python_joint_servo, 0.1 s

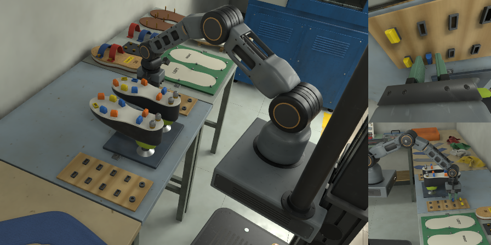R joints 7 58 74 0 49 -108, 612 -72 39, -1 0 -100, -98 -19 1, 26. Torso joints 546. Base. Camera -41 811 830, 36 -67 -65, -83 -55 10
arm.servo_j([0.127, 1.016, 1.286, -0.007, 0.853, -1.885])
arm.gripper.move(0.026)
torso.move(0.546)
base.move(0.000, 0.000, 0.000)

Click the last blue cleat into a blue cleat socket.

arm.servo_j([0.128, 1.033, 1.282, -0.005, 0.839, -1.888])
